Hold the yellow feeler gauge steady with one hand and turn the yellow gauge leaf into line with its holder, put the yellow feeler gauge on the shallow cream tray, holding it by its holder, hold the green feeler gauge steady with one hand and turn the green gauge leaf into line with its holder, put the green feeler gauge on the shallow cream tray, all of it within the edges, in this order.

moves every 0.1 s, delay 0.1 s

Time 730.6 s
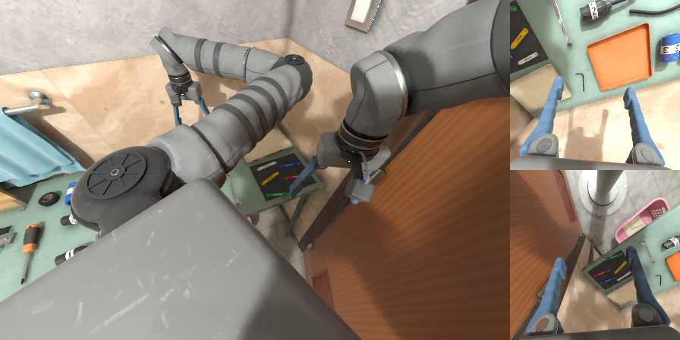C552 R540586296500600500401500513124e556469232 L446602381500600500401500513124e521542346

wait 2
L499500503501499501500
L498499506503498503500e503513498
L497498511505497506500e506523496
L497497516508497508500e509535493
L499497522510497510500e510545490
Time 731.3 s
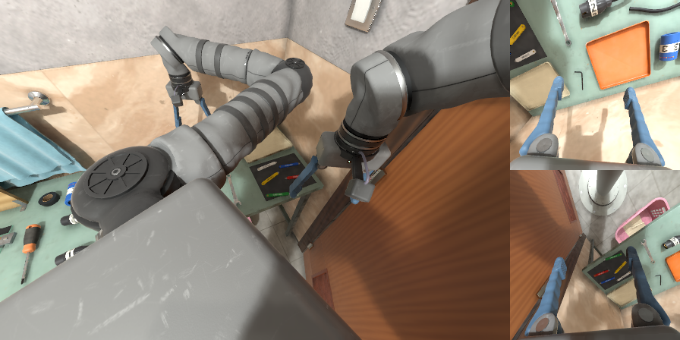C552 R540586296500600500401500513124e556469232 L445601382497600502401497511124e522544345

L502496526513497512500e510554486
L507497530514498513500e510562482
L514498532516500513500e508568477
L523501533516503512500e505573472
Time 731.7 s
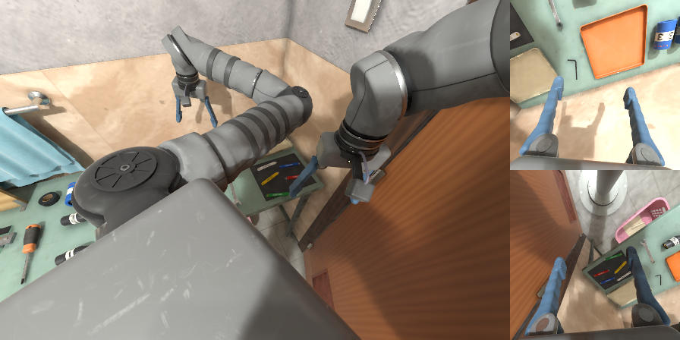C552 R540586296500600500401500513124e556469232 L446600390484597516402483506124e526564340

L533505532516507510500e501575467
L543510529515510508500e497575462
L551517524514512506500e493573458
L557523517511514503500e490569456
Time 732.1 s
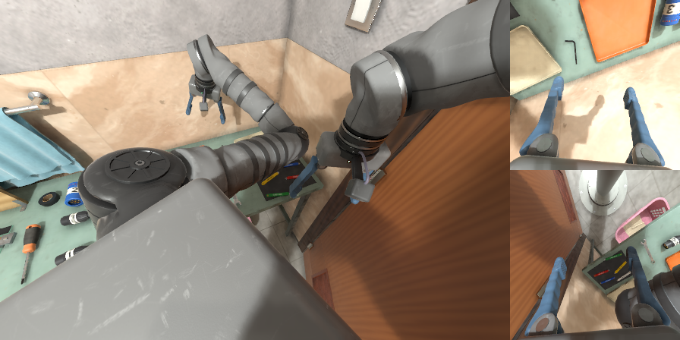C552 R540586296500600500401500513124e556469232 L454601399475592531404472508124e526581332

L561528509509515501500e487563454
L561532502506515500500e486555456
L558533496504515498500e486547458
L551532492502513498500e486538463
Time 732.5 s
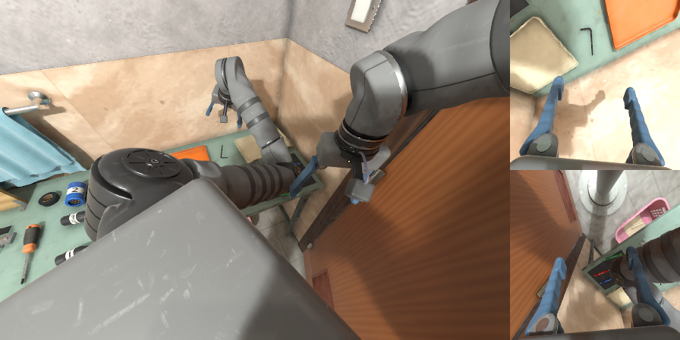C552 R540586296500600500401500513124e556469232 L474609403478587545408467519124e521606315

L542528490500511497500e488530470
L532522490499509498500e490521477
L521515493499506498500e494513486
hold
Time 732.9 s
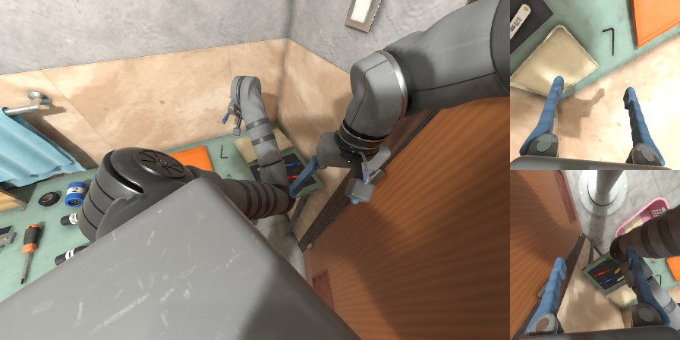C552 R540586296500600500401500513124e556469232 L487618400485587547410468530124e518614307

hold
L502501500
hold
hold
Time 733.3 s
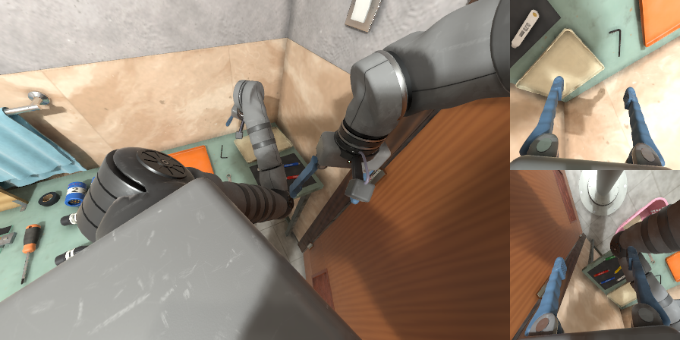C552 R540586296500600500401500513124e556469232 L489619399487587547410469532124e517614306

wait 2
L501497502502500499500
L504491507504500498500e495503503
L510482515508501496500e489505508
L516471523513501494500e481508513
L525461528517503491500e474510517
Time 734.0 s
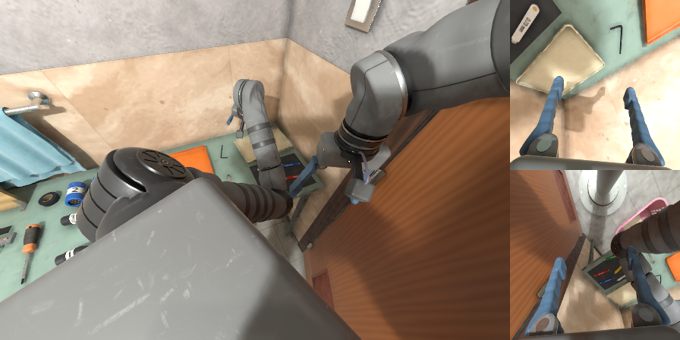C552 R540586296500600500401500513124e556469232 L490616402489585551410470530124e515615308

L536452530520505488500e466513520
L548447527521509486500e459513524
L560446520520513485500e451513527
L570452510517518486500e443512530
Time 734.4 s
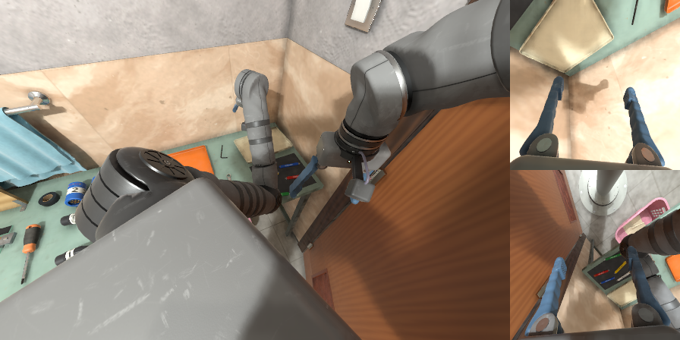C552 R540586296500600500401500513124e556469232 L501602410501574567408475529124e504619315

L575464499512522488500e435509533
L575481486506525491500e429504535
L572502472499527495500e424499535
L564523458491527499500e422494534
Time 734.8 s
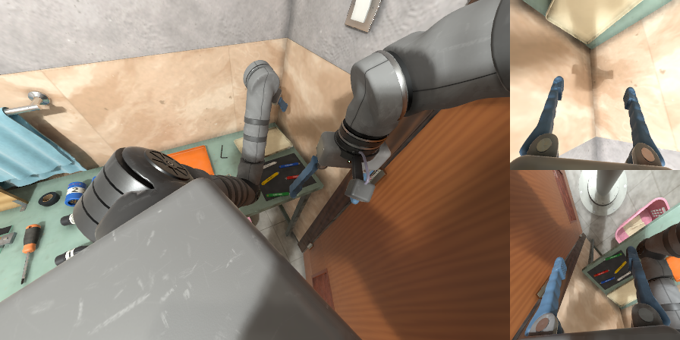C552 R540586296500600500401500513124e556469232 L523590410524563574413480545124e485621326

L553544446485526503500e421488532
L536562437479523507500e423483529
L517575431474519511500e426479525
L498580429471515514500e432476522
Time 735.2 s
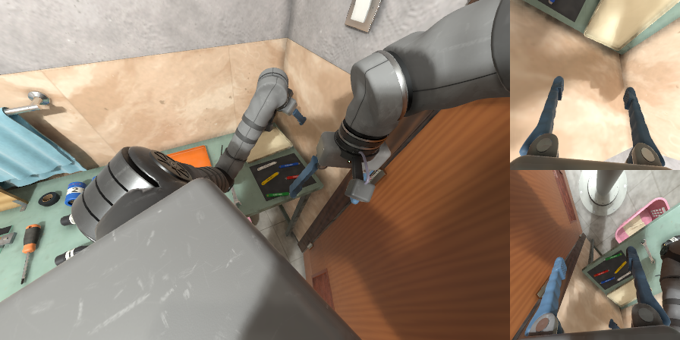C552 R540586296500600500401500513124e556469232 L539603394538573557428485568124e462617335

L482579430471510516500e439474519
L470573435472506517500e446473516
L463564442474503518500e454474513
L461551451478501516500e463476511
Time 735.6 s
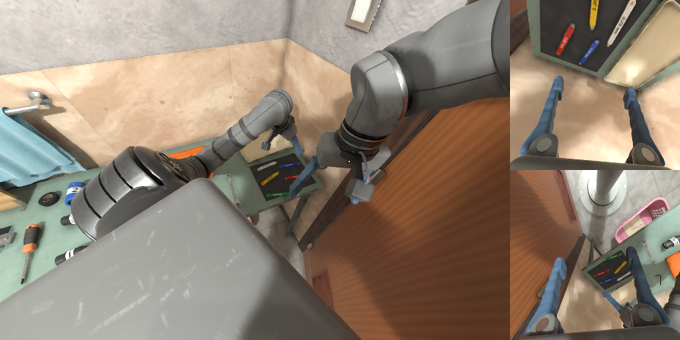C552 R540586296500600500401500513124e556469232 L536624376531589533437493577124e448612339

L465539462482500514500
L474526473487500510500
L484515484
L492507492496500503500
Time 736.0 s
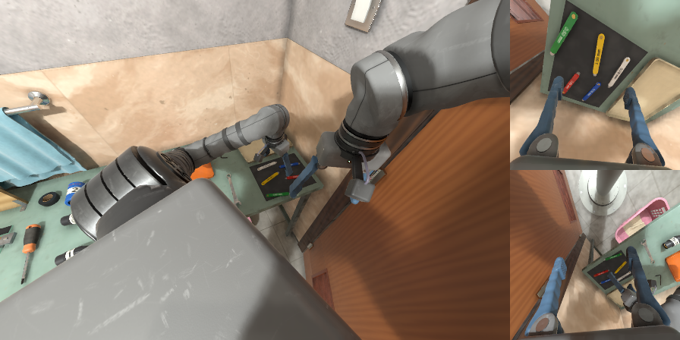C552 R540586296500600500401500513124e556469232 L524638362515598513438499578124e437605342

hold
hold
hold
R494493511503505504460e513502499 L500506500500500500460
